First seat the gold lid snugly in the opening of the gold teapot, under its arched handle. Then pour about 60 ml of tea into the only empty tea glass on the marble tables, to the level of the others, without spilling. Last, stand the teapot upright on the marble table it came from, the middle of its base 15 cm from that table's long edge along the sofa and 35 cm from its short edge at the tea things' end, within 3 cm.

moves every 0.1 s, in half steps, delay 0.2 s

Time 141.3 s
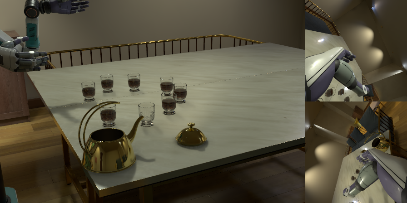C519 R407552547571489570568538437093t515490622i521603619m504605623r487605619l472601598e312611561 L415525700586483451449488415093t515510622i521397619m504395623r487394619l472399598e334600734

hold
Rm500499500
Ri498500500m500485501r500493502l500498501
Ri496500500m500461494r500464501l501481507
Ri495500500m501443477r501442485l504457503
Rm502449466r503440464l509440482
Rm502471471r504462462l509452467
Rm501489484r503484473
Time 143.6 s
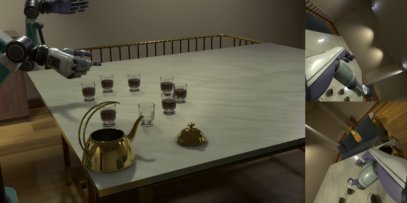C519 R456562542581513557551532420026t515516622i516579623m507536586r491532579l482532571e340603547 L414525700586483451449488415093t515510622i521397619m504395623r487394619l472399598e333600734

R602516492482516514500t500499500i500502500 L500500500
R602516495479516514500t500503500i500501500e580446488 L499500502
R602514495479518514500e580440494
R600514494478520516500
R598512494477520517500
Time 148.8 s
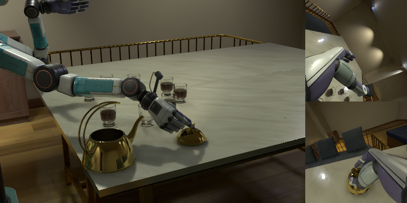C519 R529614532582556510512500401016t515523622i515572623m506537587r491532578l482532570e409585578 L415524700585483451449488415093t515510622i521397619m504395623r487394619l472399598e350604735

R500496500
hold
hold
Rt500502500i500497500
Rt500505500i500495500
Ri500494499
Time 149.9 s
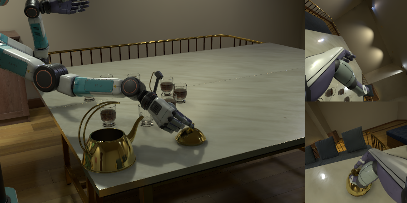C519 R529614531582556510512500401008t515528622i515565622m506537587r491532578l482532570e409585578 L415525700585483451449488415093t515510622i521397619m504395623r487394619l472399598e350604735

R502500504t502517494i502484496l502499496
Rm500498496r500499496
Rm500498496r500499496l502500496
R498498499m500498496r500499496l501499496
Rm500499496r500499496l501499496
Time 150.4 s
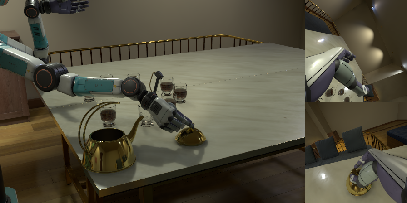C519 R529614532582556510512500401004t515531621i515565622m506535583r492531575l483531566e409584578 L415525700586483451449488415093t515510622i521397619m504395623r487394619l472399598e350604735

R497498498m500499496r500499496l501499496
Rm500499496r500499496
Rm500499496r500499496l501500498
Rm500499496r500499496l500501498 L500498500
hold
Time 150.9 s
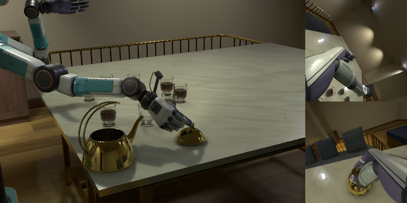C519 R529614532582556510512500401003t515531621i515565622m507532576r492529569l484530560e409585578 L415525700586483451449488415093t515510622i521397619m504395623r487394619l472399598e350604735

Rm500500497r500500496l500501499
hold
hold
Rm500500498r500501498
R500500500 L500500500
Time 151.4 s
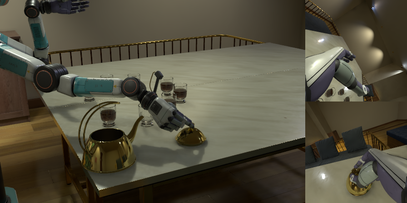C519 R529614532582556510512500401003t515531621i515565622m507532572r492528565l483531557e409585578 L415524700586483451449488415093t515510622i521397619m504395623r487394619l472399598e350604735

R500500497
hold
hold
L500500500
hold
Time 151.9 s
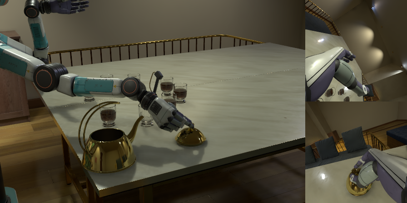C519 R529614532582556510512500401003t515531621i515565622m507532570r492529564l483531557e409585578 L415524700585483451449488415093t515510622i521397619m504395623r487394619l472399598e350604735

R500492503 L497498500
R499474502
R493452500
R481434495
R469426494t501514496i502485497l501500500
R454424490
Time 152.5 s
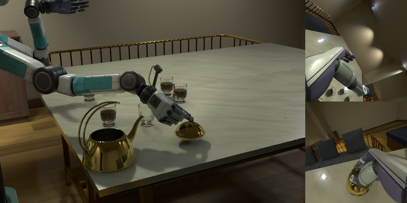C519 R528607532582556510512500401003t515531621i515565622m507532570r492529564l483531557e408587577 L415524700586483451449488415093t515510622i521397619m504395623r487394619l472399598e350604735

R443426489500504500500
R434436490500512500500 L500500500
R432450496500520500500
R434468497500528500500
R437482497500534500500 L497498500
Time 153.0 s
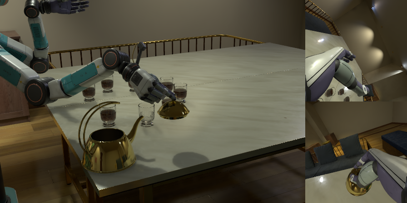C519 R513588529583556505506500400003t515531621i515565623m507532570r493529564l483531557e401596573 L415525700586483451449488415093t515510622i521397619m504395623r487394619l472399598e350604734

R442494496500536500500
R447498497500536500500
R448500495500536500500e495512514
R448500495500536500500e496508509
R447500497500536500500
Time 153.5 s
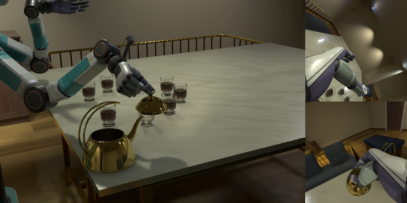C519 R497584527580556479475500403003t515531621i515565623m507532570r493529564l483531557e398604577 L415524700586483451449488415093t515510622i521397619m504395623r487394619l472399598e350604734

R450500499500536500500
R451498498500536500500 L500500500
R446500494499536502500
R438502493499536502500
R429504488500532500500
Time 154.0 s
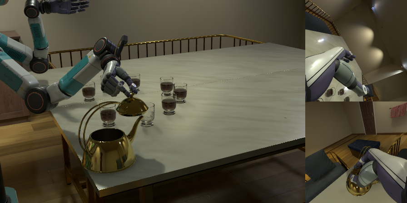C519 R482584525569556454444500417003t515531621i515565623m507532570r493529564l483531557e397606581 L415525700586483451449488415093t515510622i521397619m504395623r487394619l472399598e350604734

R422506480500524500500
R418510475500514500500e467536500
R424512474500508500500e464540505
R437512480 L500500503
R453508482 L500498500
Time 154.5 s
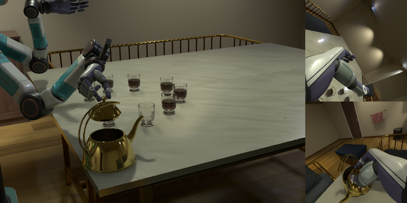C519 R460586520558556440428501431003t515531621i515565623m507532570r493529564l483531557e392612581 L414525700586483451449488415093t515510622i521397619m504395623r487394619l472399598e349604734

R470502487
R486502495
hold
L497500500
R502498501
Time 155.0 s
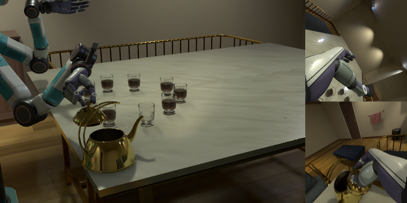C519 R451588517557556440427500432003t515531621i515565623m507532570r493529564l483531557e385618580 L415524700585483451449488415093t515510622i521397619m504395623r487394619l472399598e350604734

R505500496
R514504485
R522506474
R527508468503500500500
R528508466
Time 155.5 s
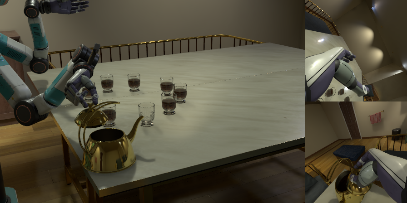C519 R454589515556556439427500432003t515531621i515565623m507532570r493529564l483531557e386617580 L414525700586483451449488415093t515510622i521397619m504395623r487394619l472399598e350604734

R530508468
R530506468
R530504468
R526504472
R519504479
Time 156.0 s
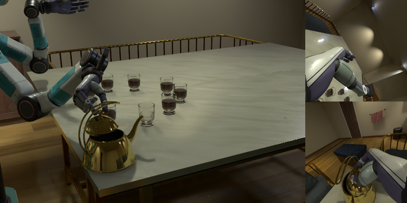C519 R462592505556557440427501432003t515531621i515565623m507532570r493529564l483531557e391612577 L414525700586483451449488415093t515510622i521397619m504395623r487394619l472399598e350604734

R511506489
R504506495
R500506500
R497508500
R497508498 L498498499
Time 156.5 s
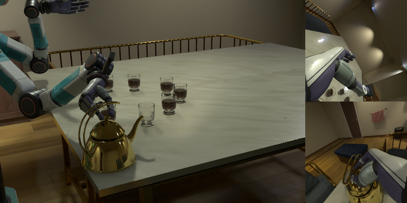C519 R466594501556557440427501432003t515531621i515565623m507532570r493529564l483531557e393608576 L415525700586483451449488415093t515510622i521397619m504395623r487394619l472399598e350604734

R500508500e494502495
R502508504
hold
hold
hold
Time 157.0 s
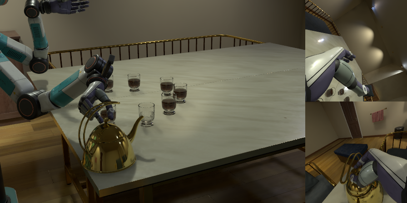C519 R466596501556557440427501432003t515531621i515565623m507532570r493529564l483531557e392609575 L415525700586483451449488415093t515510622i521397619m504395623r487394619l472399598e350604734

R500500500
Rt501508497i501491498
R498502496t500501500i500498500r500500499
Rt500499500i500501500r500500501
R498500499r499500500
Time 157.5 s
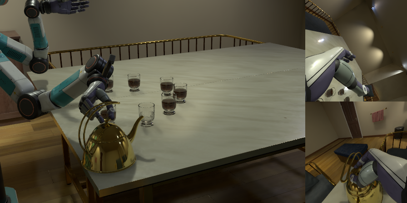C519 R466596501557557440427501432004t515530621i515565623m507532570r493529564l483531557e392609575 L415525700586483451449488415093t515510622i521397619m504395623r487394619l472399598e350604734

Rt500500499i500501500r500500499
Rt500499500i500501500r500500499
Rt500496500i500504500
Rt500495500i500505500m500500503r499500503l499501504
Rt500496500m500502511l499500505
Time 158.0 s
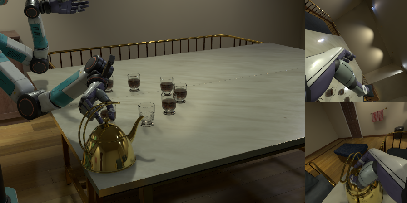C519 R466596501556557440427501432007t515528621i515567623m507532570r493529565l483531557e392609575 L415525700586483451449488415093t515510622i521397619m504395623r487394619l472399598e350604734

Rm500502508r499501509l499500509
Rm500501505l500500505
Rt500499501m500501506r500501504l500501508
Rr500501503l500502506
Rm499501505r500501503
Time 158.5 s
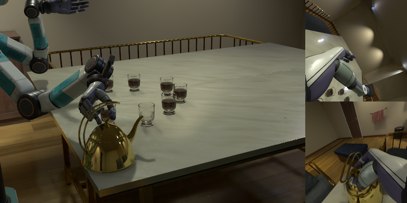C519 R466596501556557440427501432014t515524621i515572623m507534579r492530573l482531565e392609575 L415525700586483451449488415093t515510622i521397619m504395623r487394619l472399598e350604734

Rm499502504r500501503
Rm500501502
Rm500502502
Rm500501501
hold
